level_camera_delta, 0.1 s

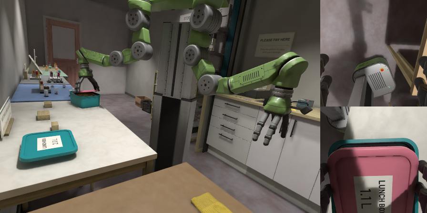R -491 243 1222, 19 97 -16, -65 0 -76, 126, tips 18 -73 147, 18 71 146, -18 71 146, -18 -72 146. L 431 221 596, 0 100 0, -81 0 -59, 126, tips 18 74 147, 18 -74 147, -18 -74 147, -18 74 147. Base. Camera 357, 3 24 97, 99 -10 0

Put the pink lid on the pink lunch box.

R499505500500500501487t500508503i500485503m500481505r500525505 L500500500
